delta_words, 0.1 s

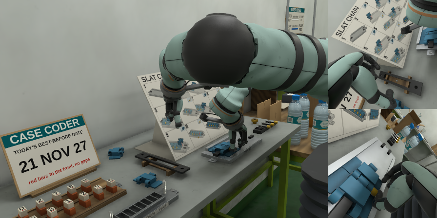R 224 379 887, 0 100 0, 69 0 72, 11, tips 13 23 90, 14 56 92, 5 36 62. L 18 243 759, 0 100 0, 23 0 -97, 33, tips 12 -8 92, 12 -70 92, 5 -37 62. Base. Camera 395, -1 25 97, 100 5 0

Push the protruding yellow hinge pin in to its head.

R left 1 down 1 away 1 tipaway 0 open 1t501500500i500499500 L right 0 open 1t500501501i500500500m500500499 B500500500
